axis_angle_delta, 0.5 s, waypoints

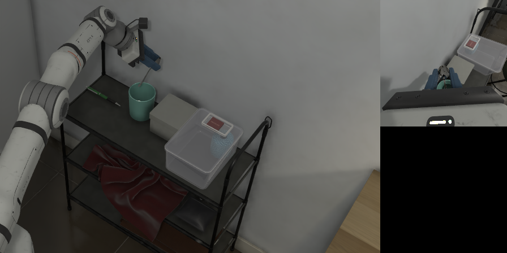R 553 672 232, 71 -4 -71, -11 -99 -5, 27. Camera 261 -650 1522, 20 62 -76, 97 -20 9

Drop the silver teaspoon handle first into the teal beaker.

position: 1.3 1.0 0.1; rotation: -0.35 -0.81 0.48 11.5; gripper: 0.0
